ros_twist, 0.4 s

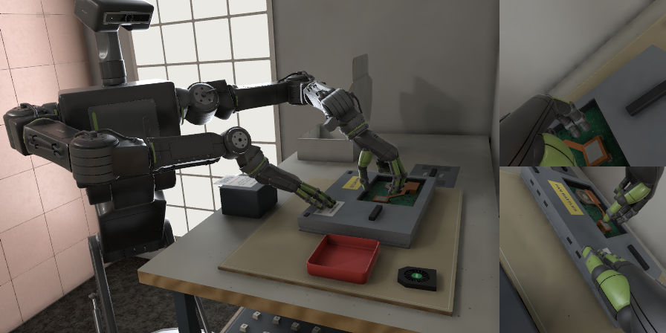R 357 308 881, 1 5 -100, 40 91 5, 31, tips 55 104 74, 27 144 96, 4 156 99, -18 145 97, -39 121 88. L 439 517 926, 1 -1 -100, -82 -58 -1, 44, tips 15 -17 124, 24 -76 125, 6 -77 126, -10 -40 66, -21 -39 59. Base. Camera 1193 -136 1290, -88 37 -29, 41 91 -8

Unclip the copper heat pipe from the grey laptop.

right_twist: {linear: {x: 0.000, y: 0.000, z: 0.000}, angular: {x: 0.00, y: 0.00, z: 0.00}}
right_gripper: {position: 0.016}
right_thumb: {thumb_x: 0.000, thumb_y: 0.000, thumb_z: 0.000}
right_index: {index_x: -0.002, index_y: -0.002, index_z: 0.002}
right_middle: {middle_x: 0.000, middle_y: -0.006, middle_z: 0.005}
right_ring: {ring_x: 0.001, ring_y: -0.001, ring_z: 0.002}
right_little: {little_x: 0.000, little_y: 0.000, little_z: 0.000}
left_twist: {linear: {x: 0.000, y: 0.002, z: -0.037}, angular: {x: -0.01, y: 0.00, z: 0.00}}
left_gripper: {position: 0.044}
left_thumb: {thumb_x: 0.000, thumb_y: 0.000, thumb_z: 0.000}
left_index: {index_x: 0.000, index_y: 0.000, index_z: 0.000}
left_middle: {middle_x: 0.000, middle_y: 0.000, middle_z: 0.000}
left_ring: {ring_x: 0.000, ring_y: 0.000, ring_z: 0.000}
left_little: {little_x: 0.000, little_y: 0.000, little_z: 0.000}
cmd_vel: {linear: {x: 0.000, y: 0.000}, angular: {z: 0.000}}
